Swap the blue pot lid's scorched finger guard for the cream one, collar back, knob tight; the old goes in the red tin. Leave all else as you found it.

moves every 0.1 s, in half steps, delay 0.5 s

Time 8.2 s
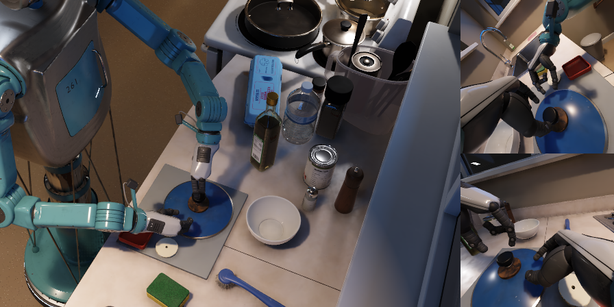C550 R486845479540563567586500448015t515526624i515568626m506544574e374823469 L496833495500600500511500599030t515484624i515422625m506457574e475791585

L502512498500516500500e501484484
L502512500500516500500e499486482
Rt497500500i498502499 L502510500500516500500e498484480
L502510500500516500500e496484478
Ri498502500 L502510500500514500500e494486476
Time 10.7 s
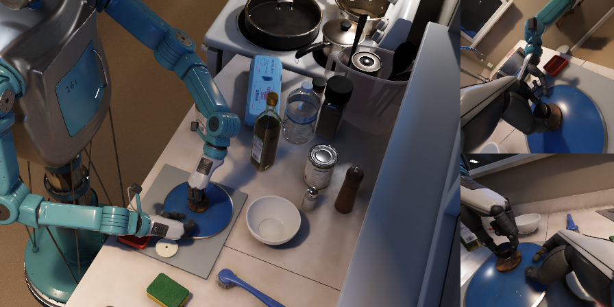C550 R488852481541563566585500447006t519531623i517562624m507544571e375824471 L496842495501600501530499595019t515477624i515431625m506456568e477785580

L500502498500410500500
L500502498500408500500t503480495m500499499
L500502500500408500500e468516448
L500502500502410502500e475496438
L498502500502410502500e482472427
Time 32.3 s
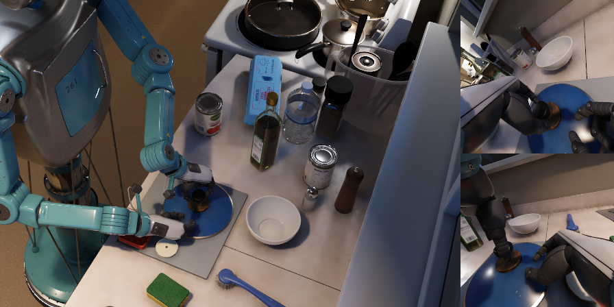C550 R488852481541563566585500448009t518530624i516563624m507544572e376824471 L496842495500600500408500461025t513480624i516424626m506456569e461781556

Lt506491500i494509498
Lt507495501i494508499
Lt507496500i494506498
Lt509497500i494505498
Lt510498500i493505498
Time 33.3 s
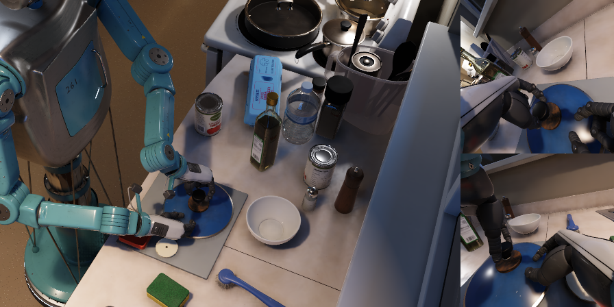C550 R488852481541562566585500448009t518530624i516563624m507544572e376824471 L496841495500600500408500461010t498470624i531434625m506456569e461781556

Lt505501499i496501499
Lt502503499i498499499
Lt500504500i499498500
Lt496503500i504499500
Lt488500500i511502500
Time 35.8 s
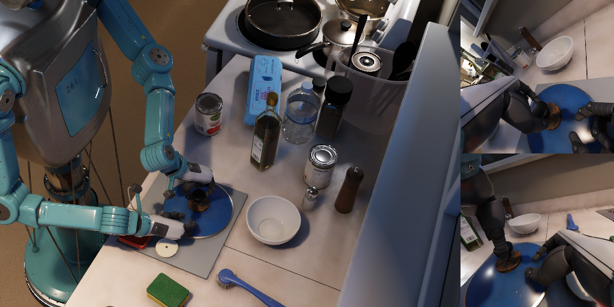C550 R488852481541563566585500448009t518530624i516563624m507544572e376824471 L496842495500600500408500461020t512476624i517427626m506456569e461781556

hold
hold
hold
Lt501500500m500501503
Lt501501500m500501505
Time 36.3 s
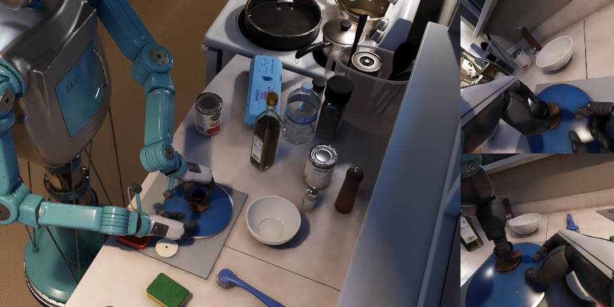C550 R488852481541563566585500448009t518530624i516563624m507544572e376824471 L496841495500600500408500461025t514480624i515424626m506456569e461781556

hold
Rt497497500 Lt500495500
Rm500500501 Lt500495500
hold
Rt497497501 Lt500496500
hold
Lt501500500i500503500
Lt501497499i501507499m500500498
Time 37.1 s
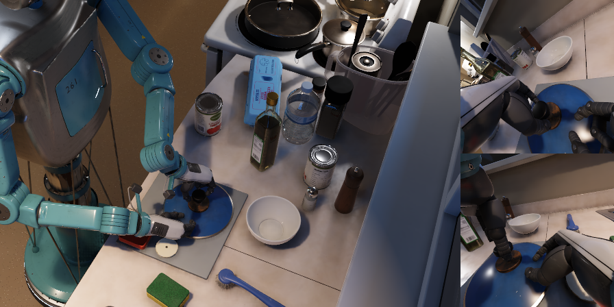C550 R488852481541563566585500447009t518529624i516563624m507544572e376824471 L496841495500600500408500461023t515479624i515424626m506457574e461781556

Lt501496499i501508499m500500497
Lt500494499i501508499m500500497
Lm500500497
Lm500500497
Lm500500497
Lm500500497
hold
Lm500500497
hold
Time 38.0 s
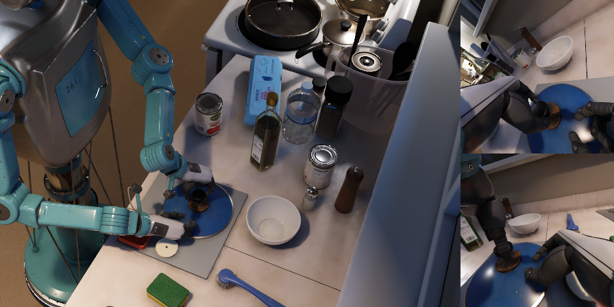C550 R488852481541563566585500447009t518529624i516563624m507544573e376824471 L496841495500600500408500461020t515476624i515426625m506457571e461781556

hold
hold
hold
hold
hold
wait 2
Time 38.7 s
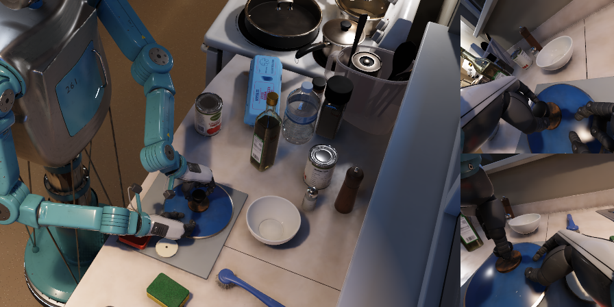C550 R488852481541563566585500448009t518529624i516563624m507544573e376824471 L496841495500600500408500461020t515476624i515426625m506456565e461781556

Lt500497499i500503499m500500501
Lt500504500i500496500m500500502
Lt498505500i502495500m500500503
Lt491503500i509498500m500500503
Lt483497500i516503500m500500503
Lt481491500i519509500
Lt487490499i513510500m500500502
Lt496490500i504509500
Lt504490500i497509499
Lt507490500i494509498m500500501
Lt507495501i495505499
Lt507497500i495504499
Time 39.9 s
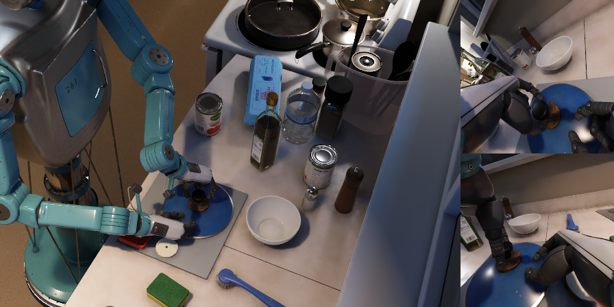C550 R488852481541563566585500447009t518529624i516563624m507544573e376824471 L496842495500600500408500461021t499477625i531426626m506457569e461781556

Lt509498500i494503499m500500501
Lt511498499i492502499
Lt512498499i490502499
Lt514497499i490503499
Lt513495498i490504498
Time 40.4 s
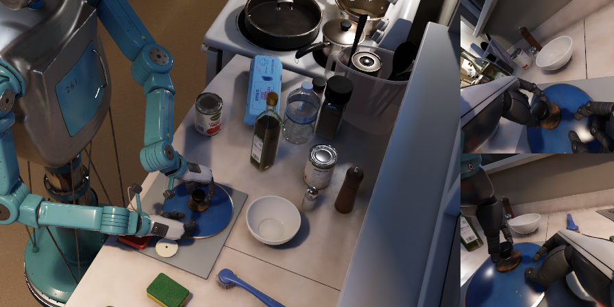C550 R488852481541562566585500447009t518529624i516564624m507544573e376824471 L496842495500600500408500461006t496467624i534435625m506457571e461781556

Lt512493498i491506498
Lt510492498i494507499
Lt505501500i496499500
Lt503504500i498496500
Lt501505500i499496500
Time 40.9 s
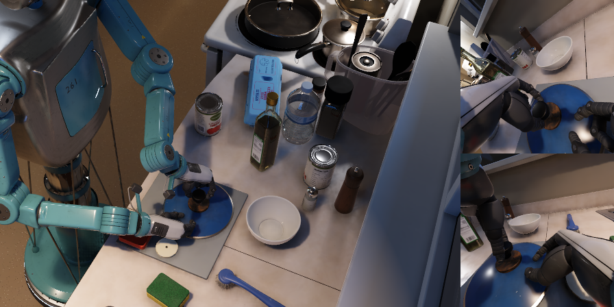C550 R488852481541562566585500448009t518529624i516563624m507544573e376824471 L496841495500600500408500461016t505474625i524428626m506457572e461781556

Lt494503500i505497500
Lt485499500i514501500
Lt479493500i520507500
Lt482490499i518510500
Lt491489499i509510500
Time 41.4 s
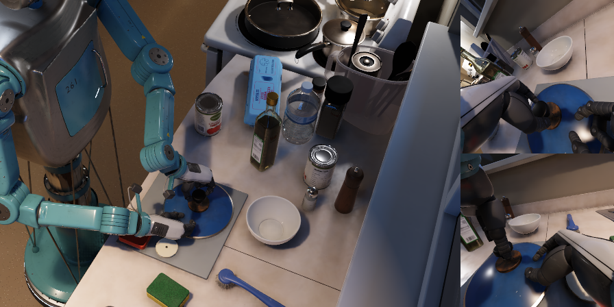C550 R488852481541563566585500447009t518529624i516564624m507544573e376824471 L496842495500600500408500461022t516477624i514424626m506457572e461781556

Lt501489499i500509499
Lt507490500i495509498
Lt508494501i495507499
Li495505499
Lt508497500i494503499
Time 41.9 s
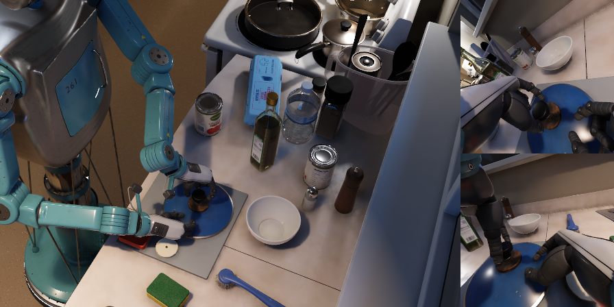C550 R488852481541563566585500447009t518529624i516564624m507544573e376824471 L496841495500600500408500461018t496475625i534427626m506457572e461781556

Lt510498500i493502499
Lt512498499i491502499
Lt513497499i490503499
Lt514496498i490504498
Lt513494498i490505498
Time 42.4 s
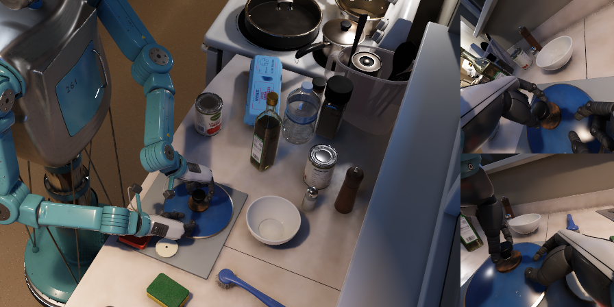C550 R488852481541563566585500447009t518529624i516564624m507544573e376824471 L496841495500600500408500461007t496467624i534435626m506457572e461781556

Lt512493498
Lt507500500i495499500
Lt504503499i498497500
Lt502505499i498496500
Lt497504500i502497500
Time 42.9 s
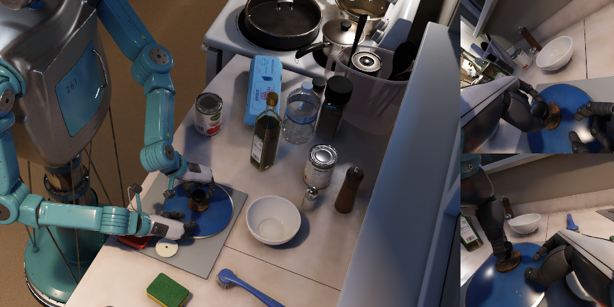C550 R488852481541563566585500447009t518529624i516564624m507544573e376824471 L496841495500600500408500461017t507474625i522427626m506457572e461781556

Lt489501500i511499500
Lt481495500i519505500
Lt480490500i520509500
Lt487490500i512510500
Lt497490500i503509500
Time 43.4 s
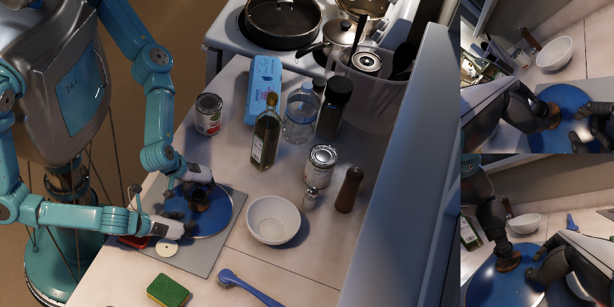C550 R488852481541563566585500447009t518529624i516564624m507544573e376824471 L496842495500600500408500461023t517478624i514423625m506457572e461781556

Lt505490500i496509499
Lt507490500i494509498
Lt507495501i495505499
Lt508497500i495504499
Lt509498500i493502499
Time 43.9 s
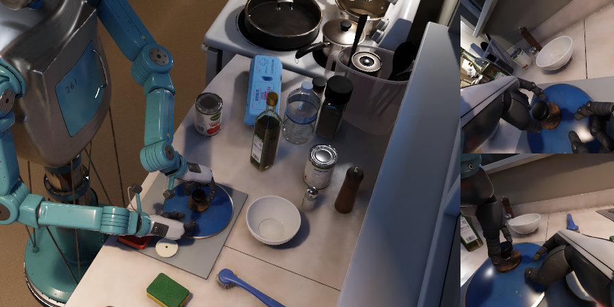C550 R488852481541562566585500447009t518529624i516564624m507544573e376824471 L496841495500600500408500461013t494472624i537431626m506457572e461781556

Lt511498499i492502499
Lt512498499i490502499
Lt514497498i490503498
Lt513495498i490505498
Lt512493498i492506498
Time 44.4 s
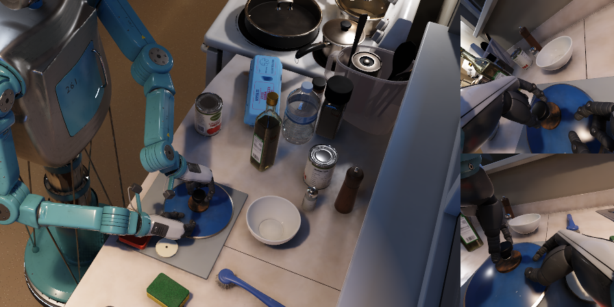C550 R488852481541562566585500447009t518529624i516564624m507544573e376824471 L496841495500600500408500461007t497468625i533434626m506457572e461781556

Lt509492498i495507499
Lt505501500i497498500
Lt502504500i498496500
Lt500505500i500496500
Lt492503500i507498500
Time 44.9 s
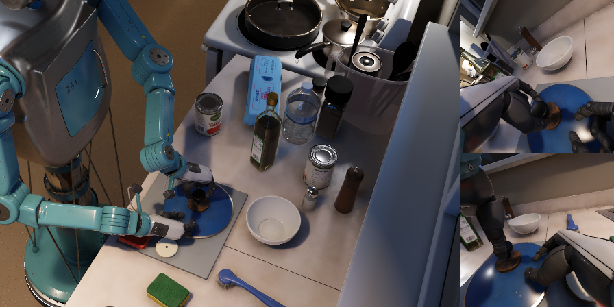C550 R488852481541563566585500447009t518529624i516564624m507544573e376824471 L496842495500600500408500461019t511475624i518427625m506457572e461781556

Lt484498500i516502500
Lt479492500i520508500
Lt484489499i515510500
Lt493490499i506510500
Lt502490499i498509499
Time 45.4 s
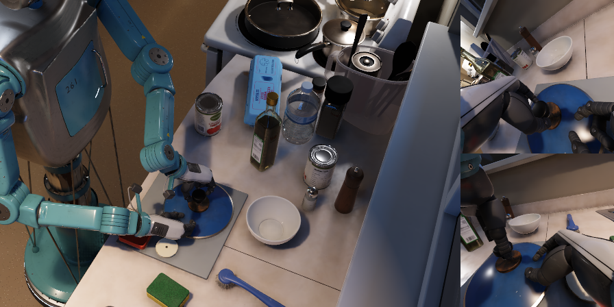C550 R488852481541563566585500447009t518529624i516564624m507544573e376824471 L496842495500600500408500461024t517479624i514423625m506457572e461781556

Lt507491500i495509499
Lt507494501i495506499
Lt507496501i495504499
Lt508497500i494503499
Lt511498499i493502498
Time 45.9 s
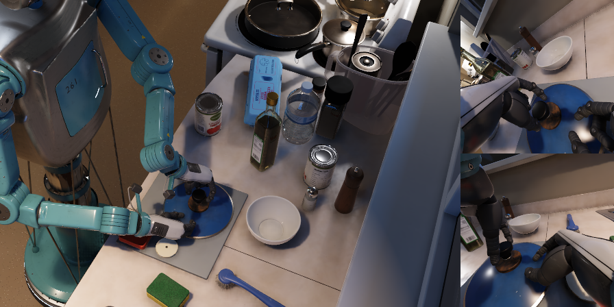C550 R488852481541562566585500447009t518529624i516564624m507544573e376824471 L496841495500600500408500461011t494470624i536432626m506457572e461781556

Lt512498499i491502498
Lt514498499i490503499
Lt514496499i490504499
Lt513494498i491506499
Lt511493498i494507499
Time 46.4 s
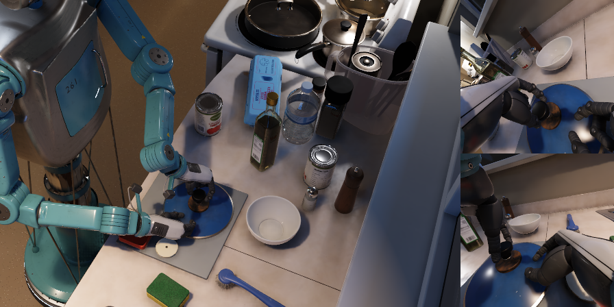C550 R488852481541562566585500447009t518529624i516564624m507544573e376824471 L496841495500600500408500461008t497468624i532433626m506457572e461781556

Lt506501500i496500500
Lt504503500i498497500
Lt502504500i499496500
Lt496503500i503497500
Lt486500500i512500500
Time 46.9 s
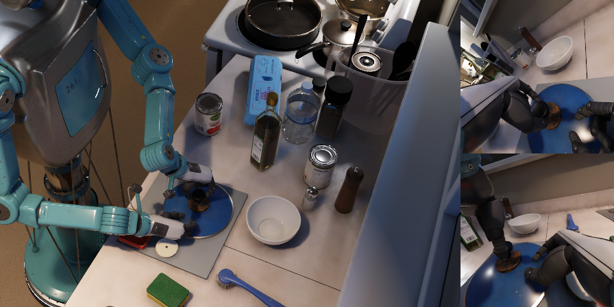C550 R488852481541563566585500447009t518529624i516564624m507544573e376824471 L496841495500600500408500461019t511475625i518426626m506457572e461781556

Lt480494500i519506500
Lt481490499i519510500
Lt489490499i510510499
Lt499490499i501509499
Lt505490500i495509499
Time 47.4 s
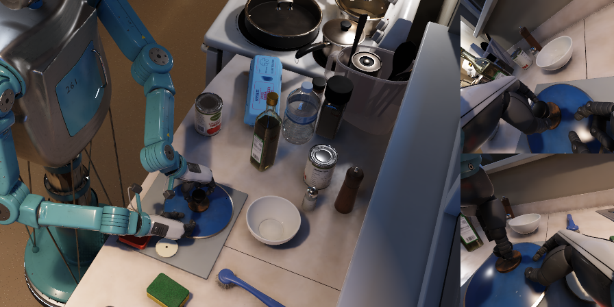C550 R488852481541562566585500447009t518529624i516564624m507544573e376824471 L496842495500600500408500461025t516479625i515422626m506457572e461781556

Lt507491500i495508499
Lt507496501i495505499
Lt508497500i495504499
Lt510498500i493503499
Lt512498499i492502498
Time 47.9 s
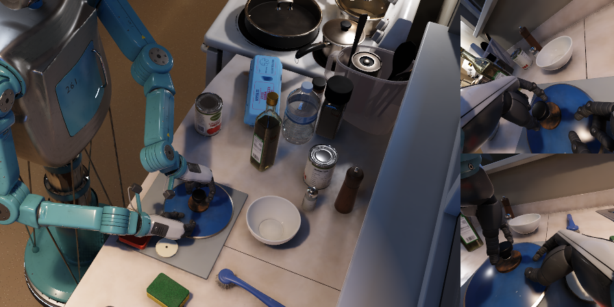C550 R488852481541562566585500447009t518529624i516564624m507544573e376824471 L496842495500600500408500461009t494469624i536433625m506457572e461781556

Lt513498499i490502498
Lt514496498i490504498
Lt514495498i490505499
Lt512493498i492507499
hold
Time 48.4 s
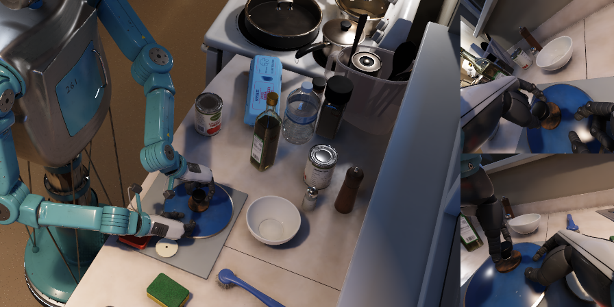C550 R488852481541562566585500447009t518529624i516564624m507544573e376824471 L496841495500600500408500461009t498469624i531433626m506457572e461781556

Lt504502500i497498500
Lt502505500i498495500
Lt499505500i501496500
Lt491502500i509498500
Lt482497500i517504500
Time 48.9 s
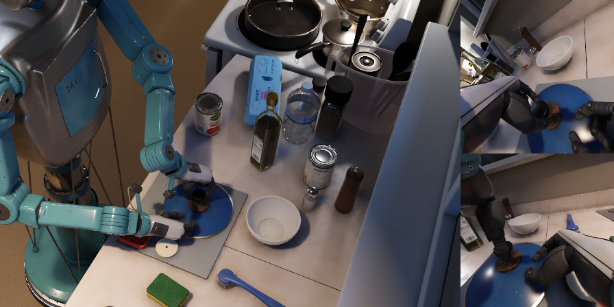C550 R488852481541563566585500447009t518529624i516564624m507544573e376824471 L496842495500600500408500461019t513475624i517426626m506457572e461781556

Lt479491500i520509500
Lt485489499i514510500
Lt495489499i505509499
Lt504490500i497509499
Lt507491500i494509498
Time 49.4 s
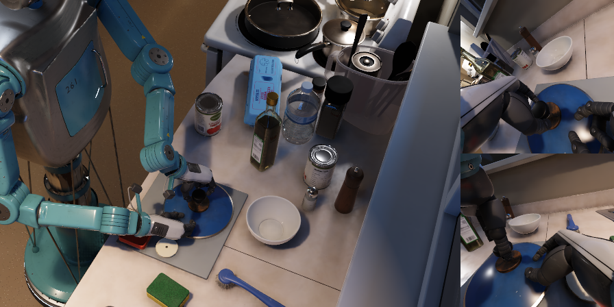C550 R488852481541562566585500447009t518529624i516564624m507544573e376824471 L496841495500600500408500461026t514480624i516422626m506457572e461781556

Lt507495501i495506499
Lt508496500i495504499
Lt509498500i494503499
Lt511498500i492502499
Lt513498499i491502499
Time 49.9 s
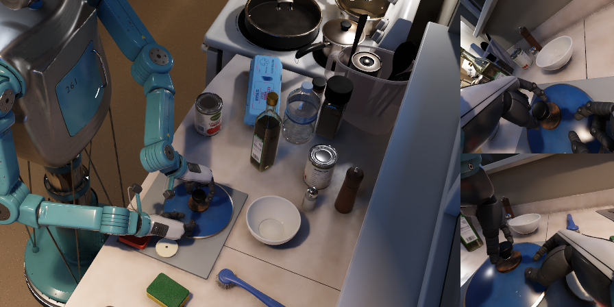C550 R488852481541562566585500447009t518529624i516564624m507544573e376824471 L496841495500600500408500461007t495467624i535434625m506457572e461781556

Lt514497499i490503499
Lt514495498i490505498
Lt512494498i491506498
Lt510492498i494507499
Lt505501500i496499500
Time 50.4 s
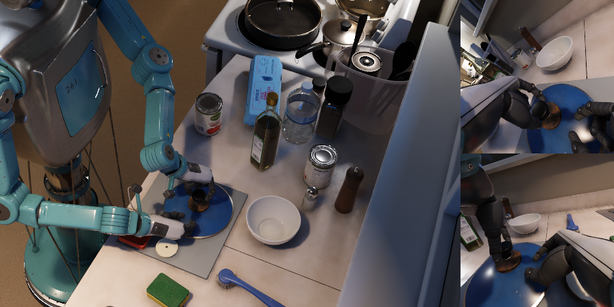C550 R488852481541562566585500447009t518529624i516564624m507544573e376824471 L496841495500600500408500461011t499470624i530432626m506457572e461781556

Lt503504500i498496500
Lt501505500i499496500
Lt494503500i505497500
Lt485499500i514501500
Lt479493500i520507500
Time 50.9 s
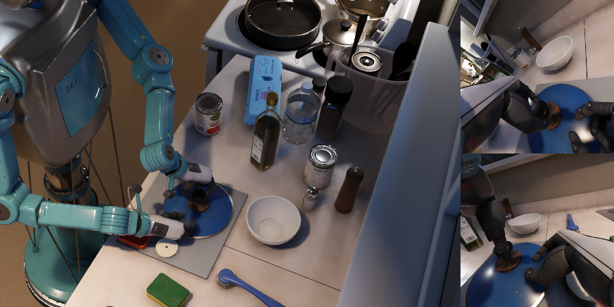C550 R488852481541563566585500447009t518529624i516564624m507544573e376824471 L496842495500600500408500461019t514476624i515426625m506457572e461781556

Lt482490499i518510500
Lt492489499i509510500
Lt501490499i500509499
Lt506490500i494509498
Lt507494501
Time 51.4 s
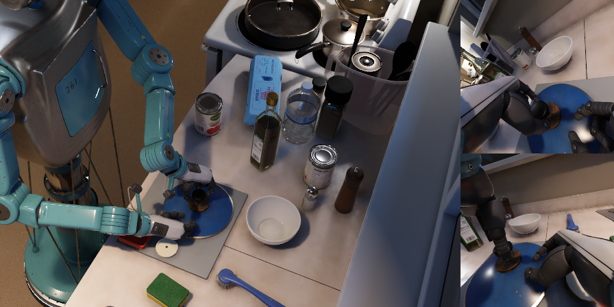C550 R488852481541562566585500447009t518529624i516564624m507544573e376824471 L496842495500600500408500461025t510480625i520422626m506457572e461781556

Lt507496501i495505499
Lt509497500i495504499
Lt510498500i493502499
Lt512498499i491502499
Lt513498499i490503499
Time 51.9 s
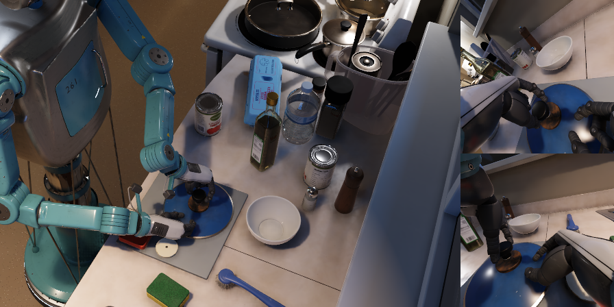C550 R488852481541562566585500447009t518529624i516564624m507544573e376824471 L496842495500600500408500461006t495467624i534435625m506457572e461781556

Lt514496498i490504498
Lt513494498i490506498
Lt511493498
Lt506500500i495500500
Lt504503500i498497500
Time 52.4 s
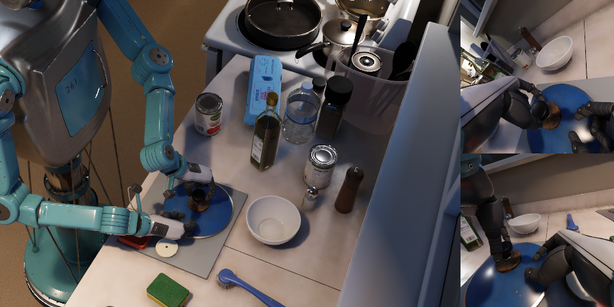C550 R488852481541562566585500447009t518529624i516564624m507544573e376824471 L496841495500600500408500461013t501471625i528430626m506457572e461781556

Lt503504500i499496500
Lt498504500i502497500
Lt489501500i511500500
Lt480495500i518505500
Lt479490499i519509500
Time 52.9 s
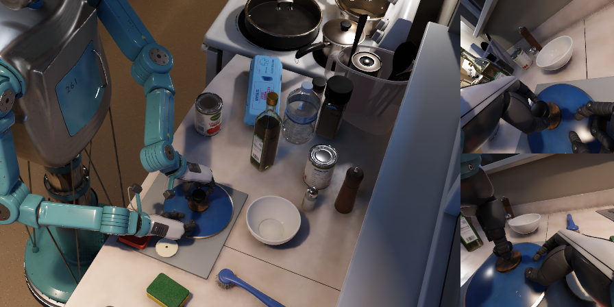C550 R488852481541563566585500447009t518529624i516564624m507544573e376824471 L496842495500600500408500461020t515476624i515426625m506457572e461781556

Lt487489499i512509500
Lt498490499i503509499
Lt505490500i496509499
Lt507491500i494509499
Lt507495500i495505499
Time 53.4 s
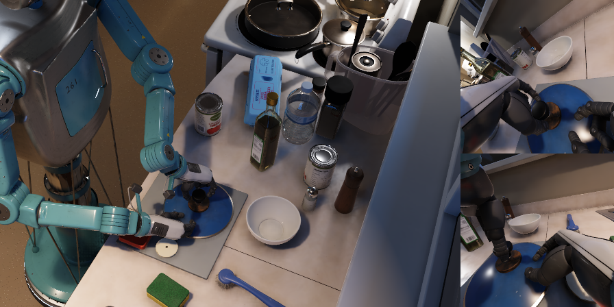C550 R488852481541562566585500447009t518529624i516564624m507544573e376824471 L496842495500600500408500461022t502478625i528425626m506457572e461781556

Lt508497500i495504499
Lt510498500i494503499
Lt511498500i492503499
Lt513498499i491503498
Lt514497498i490503498
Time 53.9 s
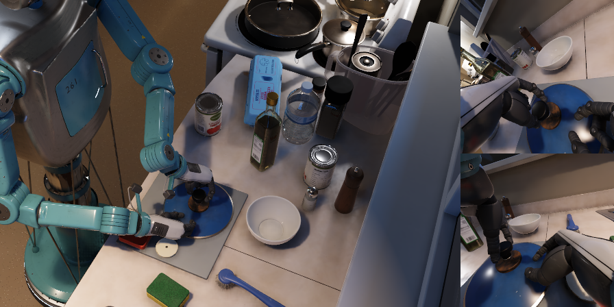C550 R488852481541562566585500447009t518529624i516564624m507544573e376824471 L496841495500600500408500461006t496467624i534435625m506457572e461781556

Lt514495498i490505498
Lt512493499i491507499
Lt509492498
Lt505501500i497499500
Lt503504500i499496500
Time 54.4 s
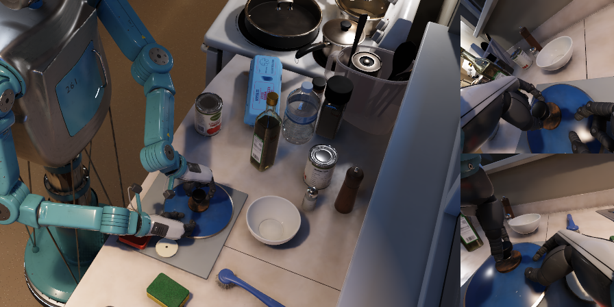C550 R488852481541562566585500447009t518529624i516564624m507544573e376824471 L496841495500600500408500461014t502472624i527429626m506457572e461781556

Lt500504500i500496500
Lt492503500i507498500
Lt483498500i515502500
Lt479492500i520508500
Lt484489499i516510500
